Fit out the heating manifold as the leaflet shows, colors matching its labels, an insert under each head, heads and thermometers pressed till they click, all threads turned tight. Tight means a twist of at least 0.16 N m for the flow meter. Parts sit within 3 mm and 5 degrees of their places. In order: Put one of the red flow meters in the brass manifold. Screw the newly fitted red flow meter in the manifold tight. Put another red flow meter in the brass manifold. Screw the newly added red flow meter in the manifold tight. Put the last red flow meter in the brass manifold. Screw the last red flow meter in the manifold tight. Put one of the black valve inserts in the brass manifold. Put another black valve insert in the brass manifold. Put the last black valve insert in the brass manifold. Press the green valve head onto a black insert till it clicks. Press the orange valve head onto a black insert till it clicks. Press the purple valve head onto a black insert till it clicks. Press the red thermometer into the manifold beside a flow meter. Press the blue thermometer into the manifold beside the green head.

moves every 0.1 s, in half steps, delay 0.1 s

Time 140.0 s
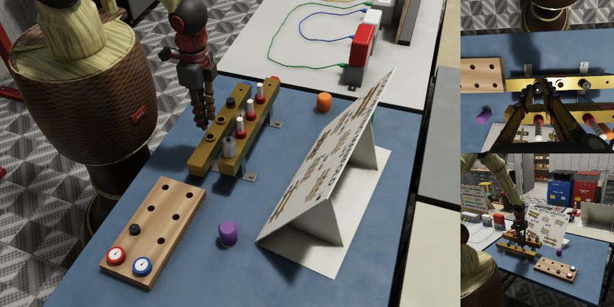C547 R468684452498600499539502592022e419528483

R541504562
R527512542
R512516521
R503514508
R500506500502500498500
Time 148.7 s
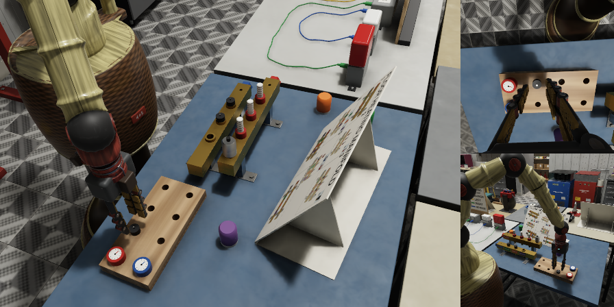C547 R427700386499600501541500591040e405545443

R500514502
R498522502
R498526502
R498522502
R500516502
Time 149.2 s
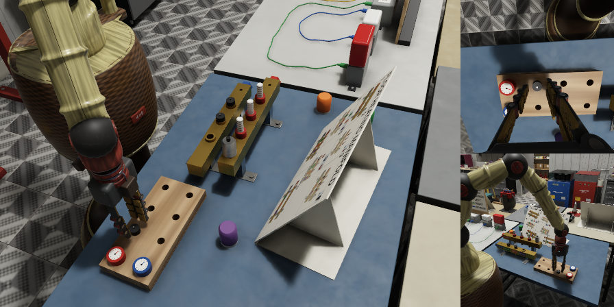C547 R427704385499600501541499591040e405548440

R500506502
R500502504
hold
hold
hold
R500496502500500500460
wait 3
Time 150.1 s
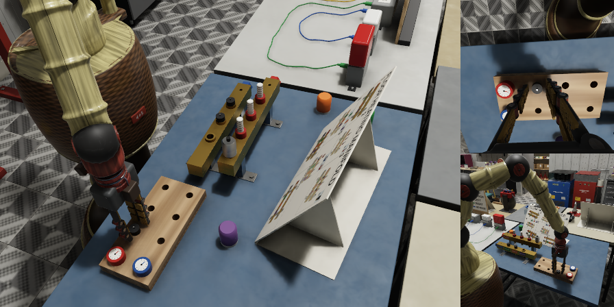C547 R427707385499600501541499591040e406550439

hold
hold
hold
hold
hold
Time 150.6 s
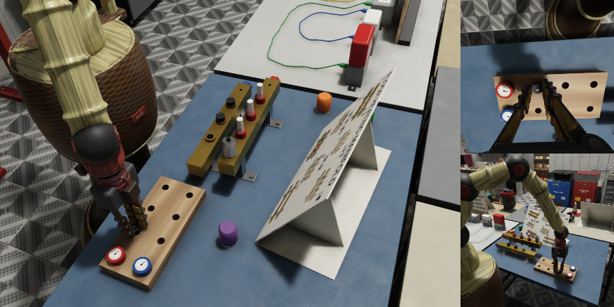C547 R427707385499600501541499591023e406550439

hold
R500494502
R500480502
R500462506
R507446515
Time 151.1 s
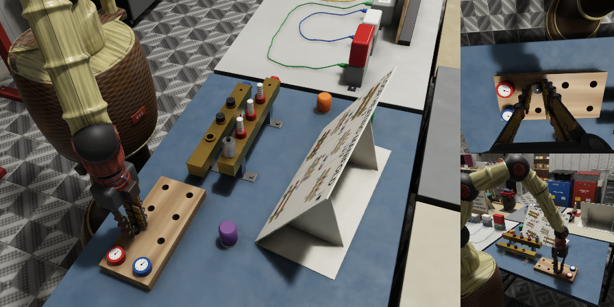C547 R427706385499600501541499591022e406549439

R516442529
R536444553
R550452574502498500500
R561460587
R563466591
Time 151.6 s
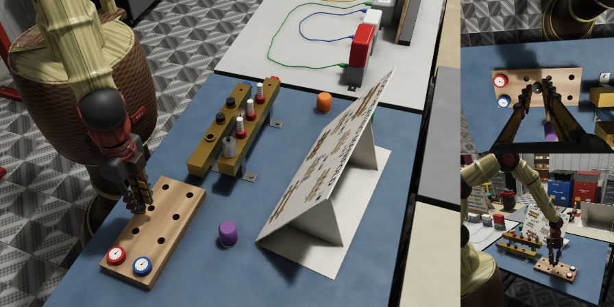C547 R433693395499600500540500592022e407539451

R563472593
R562474595
R564478596502498498500
R564478596
R564482596
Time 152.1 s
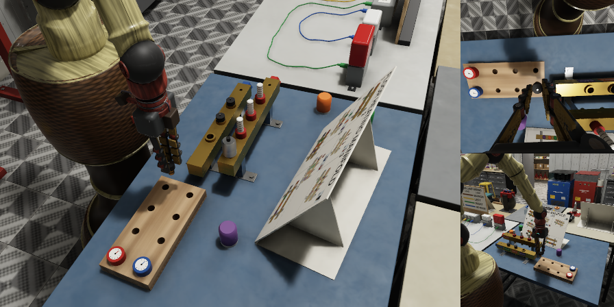C547 R449687418499600500540500592022e412532466

R564484596
R561490591
R555494583
R543502566
R530510549
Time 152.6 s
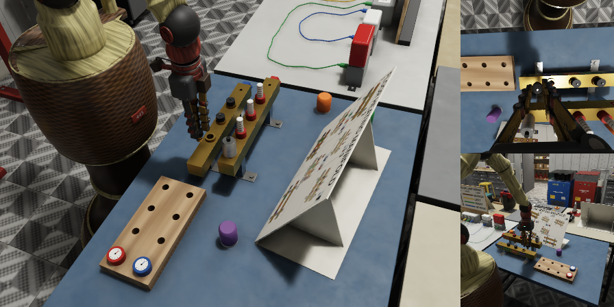C547 R465684441499600500539501592022e418529479

R516516527
R505516510
R500510500
hold
hold
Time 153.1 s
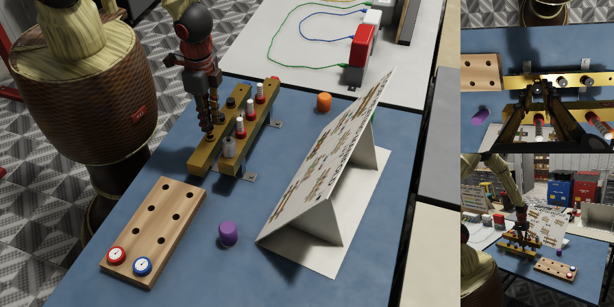C547 R470687448499600501539499592022e422531480

hold
R498496500500498500500
hold
hold
hold
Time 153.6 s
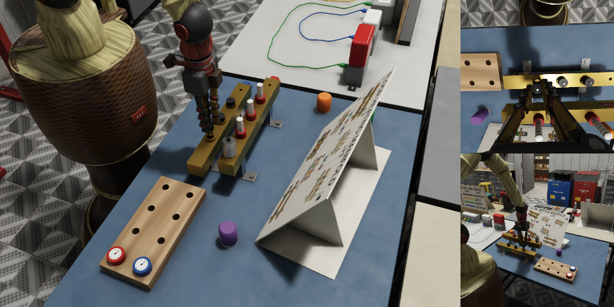C547 R470687448499600501538499592022e422531480

hold
hold
R494498500
R494498498
hold
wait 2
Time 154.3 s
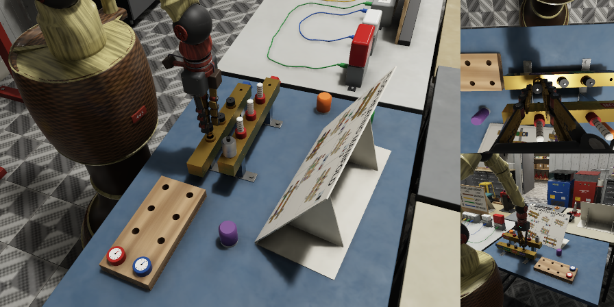C547 R470687448499600501538499592022e422531480

hold
R498500500
R496504500
R496508500
R498510500
R498510500
R498510502
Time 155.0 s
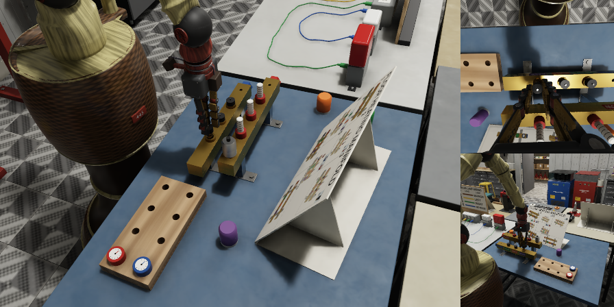C547 R469689448499600501538499592022e423532479

R496508502
R496508500
R496508500
R496510500
R496510498
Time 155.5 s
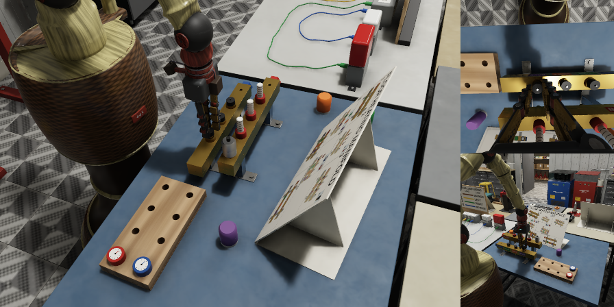C547 R470692448499600501538499592022e425533478

R498510498
hold
hold
hold
R496498500500500500537
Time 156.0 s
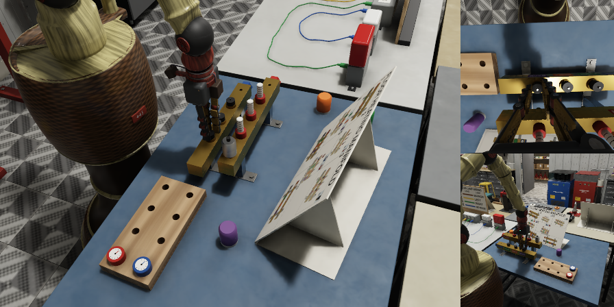C547 R470695448499600501538499592022e426535477

hold
hold
hold
hold
hold
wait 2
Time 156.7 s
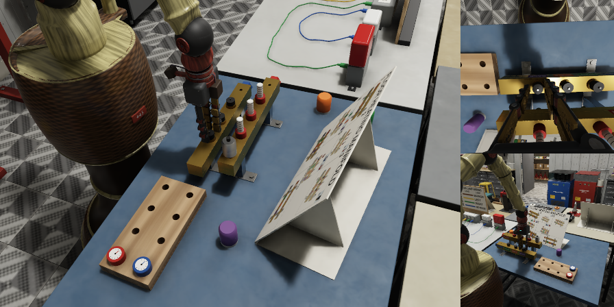C547 R469695448499600501538499592038e426535477

hold
hold
R498490500
R498474500
R504450504
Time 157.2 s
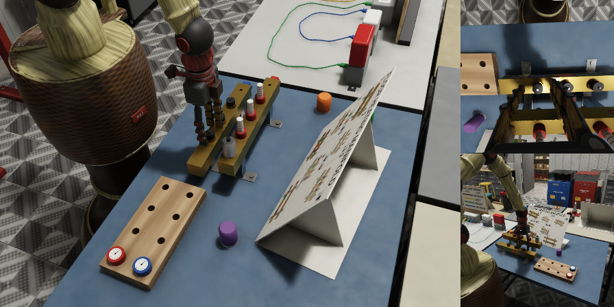C547 R469694448499600501538499592059e426535477

R513428515
R525420532
R544426550
R561440565
R579454571
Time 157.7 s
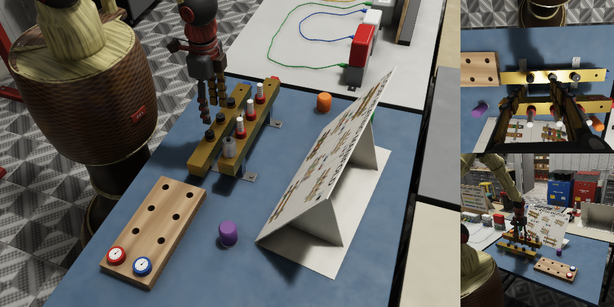C547 R475678454499600501538500592059e419527486

R586468573
R592478572
R597486566
R602492558
R606496551
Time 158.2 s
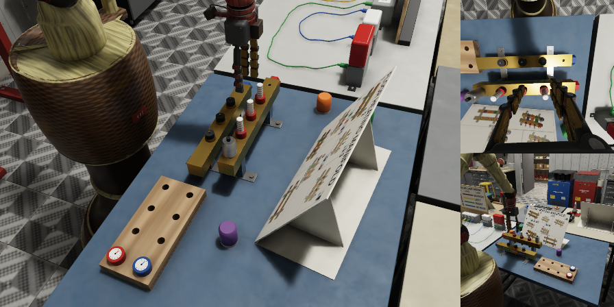C547 R497671471498600500538501592059e427527494

R611500543
R614502533
R612506525
R613508515
R614512505500502496500
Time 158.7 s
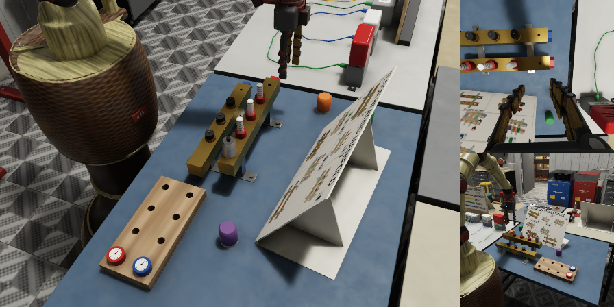C547 R526672481498600500538500592059e445537497

R615516497
R613520489
R612526483
R608534477
R599544472
